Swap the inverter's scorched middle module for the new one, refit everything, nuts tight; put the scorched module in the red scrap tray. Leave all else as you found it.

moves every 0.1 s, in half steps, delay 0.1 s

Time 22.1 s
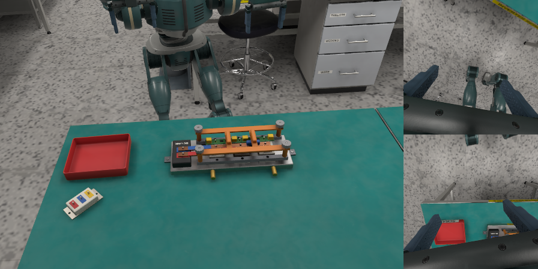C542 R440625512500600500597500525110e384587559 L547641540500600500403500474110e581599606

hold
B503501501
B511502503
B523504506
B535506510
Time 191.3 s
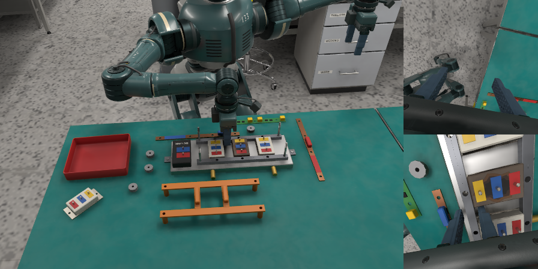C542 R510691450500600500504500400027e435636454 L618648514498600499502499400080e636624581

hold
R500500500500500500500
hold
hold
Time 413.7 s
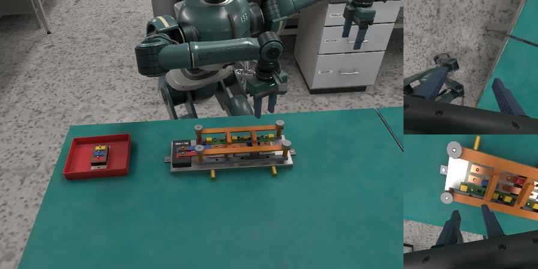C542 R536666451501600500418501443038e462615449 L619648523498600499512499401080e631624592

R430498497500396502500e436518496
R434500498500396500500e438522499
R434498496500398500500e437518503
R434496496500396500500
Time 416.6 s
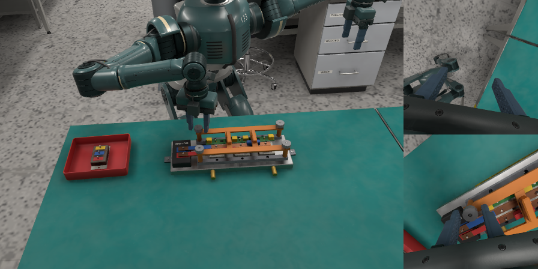C542 R489678449500600500597500474038e415635457 L619648523498600499512499401080e631624592

hold
hold
hold
hold
R500500500500500500492
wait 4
R502500500500544500500
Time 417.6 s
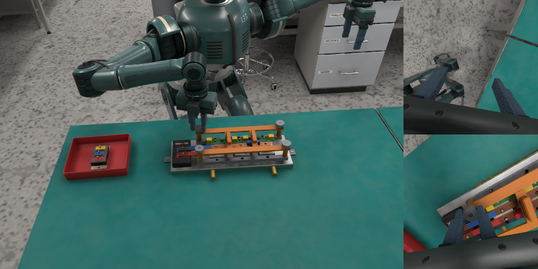C542 R488678449499600500596501474023e415635457 L619648523498600499512499401080e631624592

R502500500500588500500
R502500500500608500500e498492502
R500500500500610500500
R500500500500610500500
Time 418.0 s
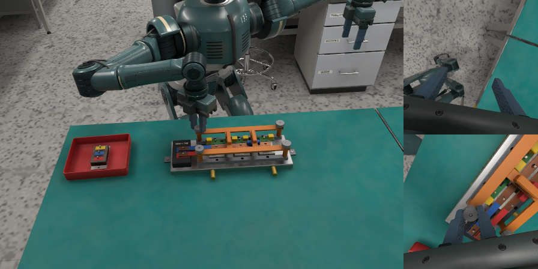C542 R488678449499600500572500431023e415634457 L619648523498600499512499401080e631624592

R500500500500610500500
R502500500500610500500
R502500500500610500500e498490502
R502500500500610500500
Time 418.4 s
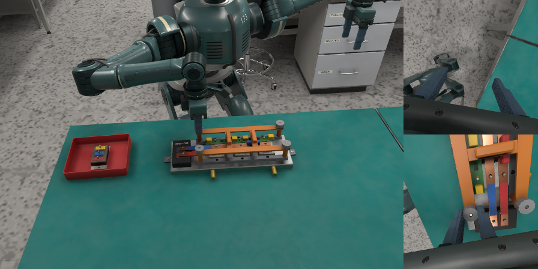C542 R488678449500600500511500401023e415634457 L619648523498600499512499401080e631624592

R500500500500612500500
R500500500500610500500
R502500500500610500500
R502500500500610500500e498492502
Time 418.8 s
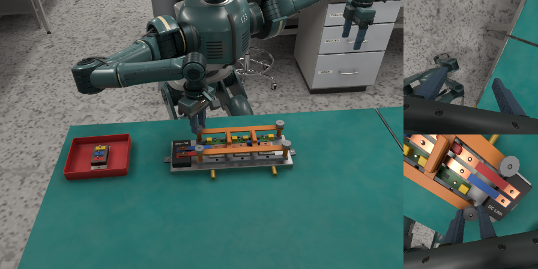C542 R488678449500600500429500429023e415633458 L619648523498600499512499401080e631624592

R502500500500612500500
R502500500500610500500
R502500500500604500500
R502500500500566500500
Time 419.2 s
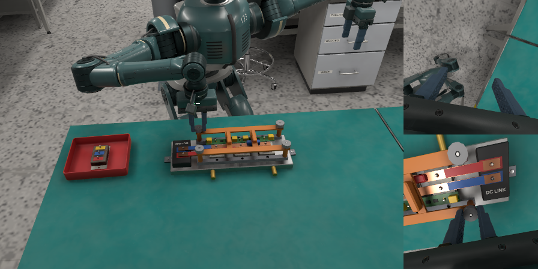C542 R488678449500600500400500501023e415631458 L619648523498600499512499401080e631624592

R502500500500528500500
hold
hold
R502500500500500498514
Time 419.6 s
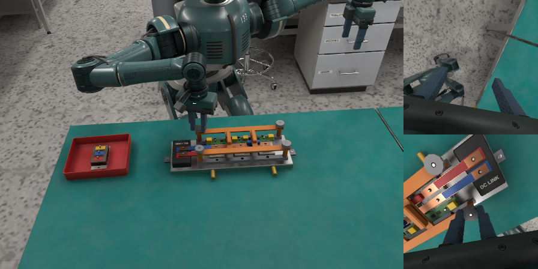C542 R488678449499600500405499530023e415631458 L619648523498600499512499401080e631624592

hold
R500500500500500500500
hold
hold
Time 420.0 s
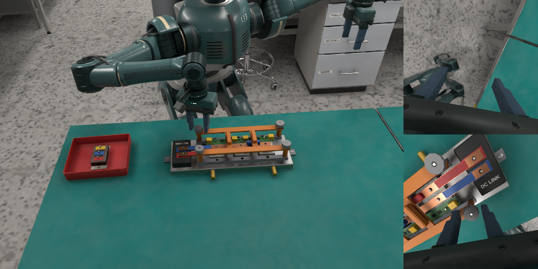C542 R489678449500600500405500530037e415632458 L619648523498600499512499401080e631624592

hold
R500480500
R500458500
R509428497e512468498
R521408495500500500540e529454492
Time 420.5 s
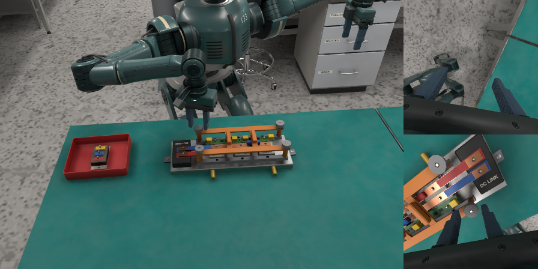C542 R489674449500600500405500530037e415630458 L619648523498600499512499401080e631624592

R542400492500500500540
R558408489500500500540
R569416484500500500540
R571420485500500500540e578436494
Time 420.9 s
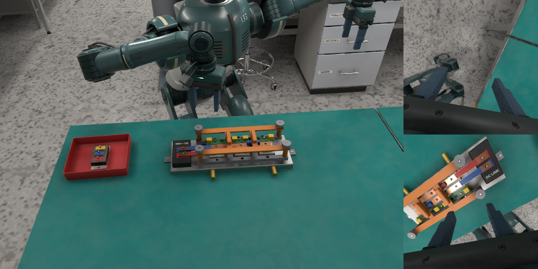C542 R496654447500600500405500530060e425620455 L619648523498600499512499401080e631624592

R556438488500500500540e560440505
R538458492500500500532e539456508
R517482494e517478505
R506494499
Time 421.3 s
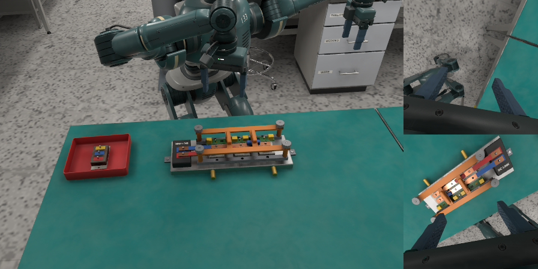C542 R508641445500600500405500530096e438609455 L619648524498600499512499401080e631624592

hold
hold
hold
hold
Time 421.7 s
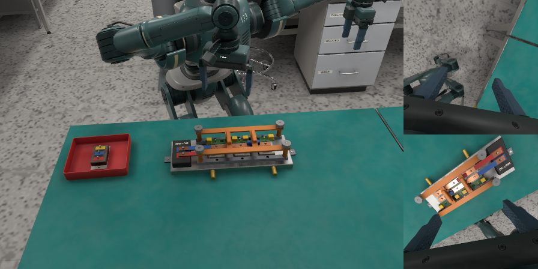C542 R509640445500600500405500530110e438608455 L619648523498600499512499401080e631624592

hold
hold
hold
hold
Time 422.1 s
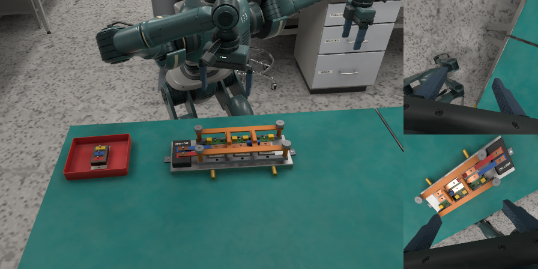C542 R509640445500600500405500530110e438608455 L619648523498600499512499401080e631624592

hold
hold
hold
hold
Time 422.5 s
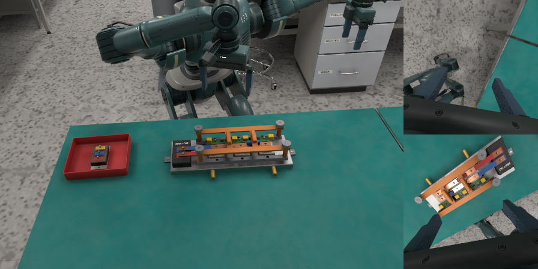C542 R509640445500600500405500530110e438608455 L619648523498600499512499401080e631624592

done
